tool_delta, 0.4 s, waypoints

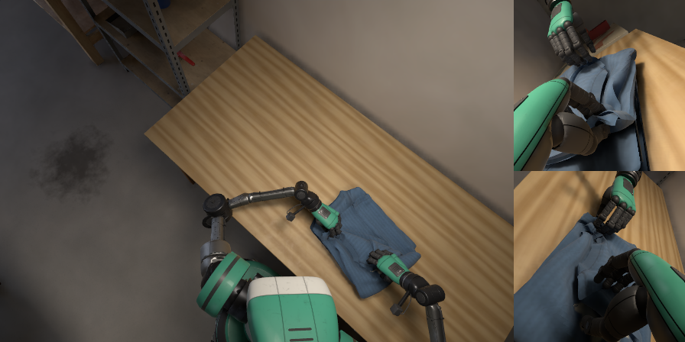R 434 1155 4, 0 100 -1, -58 1 82, 47, tips 15 16 124, 21 78 126, 4 78 126, -13 78 121, -28 80 109. L 286 1216 143, 28 89 -35, -72 44 54, 2, tips 17 -43 123, 23 -59 126, 5 -60 126, -13 -54 122, -28 -54 109. Base. Camera 2077, 0 95 31, 100 0 0

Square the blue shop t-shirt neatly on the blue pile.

R500501520500501500499t500500500i500500500m500500500r500500500l500500500 L500501504499500500498t504462475i496527487m500515493r500502499l500500500 B500500500
